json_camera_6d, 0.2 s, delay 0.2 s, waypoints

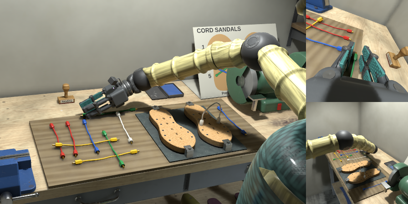R -237 26 1581, -87 47 -15, -39 -45 80, 25. Camera 1652, 8 -89 -46
{"arm": {"position": [-0.237, 0.026, 1.581], "rotation": [-0.313, -0.754, -0.578, -0.387, -0.454, 0.802], "gripper": 0.025}}

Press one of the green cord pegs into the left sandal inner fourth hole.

{"arm": {"position": [-0.237, 0.027, 1.582], "rotation": [-0.314, -0.753, -0.578, -0.386, -0.455, 0.802], "gripper": 0.000}}
